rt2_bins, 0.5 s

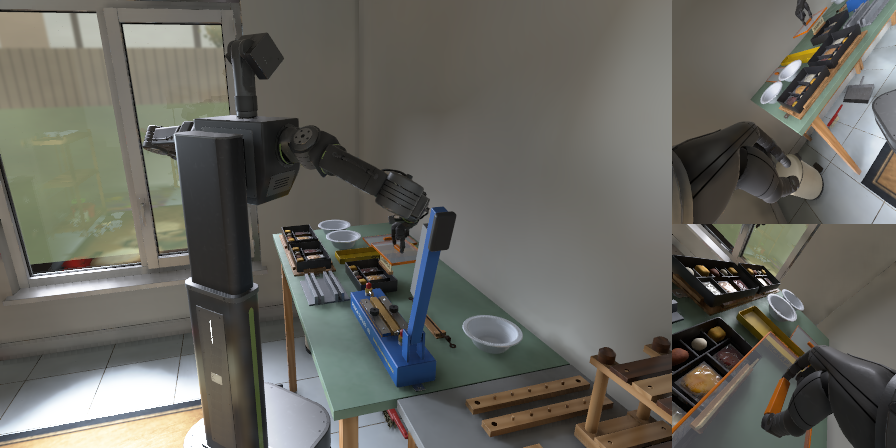R 360 -377 112, -1 -1 -100, 69 73 -1, 30, tips 13 10 105, 12 67 105, 5 38 53, -9 35 47, -18 35 43. L 424 442 140, -1 0 -100, -50 86 0, 5, tips 12 -26 104, 13 -52 106, 5 -36 63, -9 -34 55, -18 -33 50. Base. Camera -903 -905 652, 81 50 -32, 52 -86 -2

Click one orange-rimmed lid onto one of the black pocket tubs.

0 123 221 127 128 127 127 209 128 128 128 128 128 128 128 128 128 128 128 128 128 128 128 128 128 128 128 128 128 238 128 128 128 128 128 128 128 128 128 128 128 128 128 128 128 128 128 128
